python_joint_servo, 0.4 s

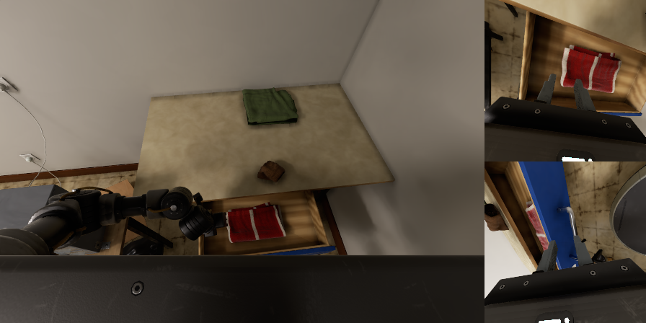R joints -18 19 -87 86 71 -23 113, 150 -119 784, 70 8 -71, -70 -8 -71, 33. L joints 35 27 -88 110 -52 -64 150, 325 92 862, 26 -17 -95, 11 -97 21, 36. Torso joints 944. Base. Head 0 58. Camera 120 -1 1625, 53 0 -85, 0 -100 0
right.servo_j([-0.313, 0.338, -1.515, 1.508, 1.238, -0.394, 1.965])
right.gripper.move(0.033)
left.servo_j([0.613, 0.470, -1.531, 1.917, -0.910, -1.109, 2.616])
left.gripper.move(0.036)
torso.move(0.944)
base.move(0.000, 0.000, 0.000)
head.move(-0.001, 1.014)

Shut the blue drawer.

right.servo_j([-0.277, 0.259, -1.497, 1.275, 1.144, -0.362, 2.127])
left.servo_j([0.613, 0.470, -1.534, 1.915, -0.902, -1.108, 2.610])
torso.move(0.945)
head.move(0.001, 1.013)
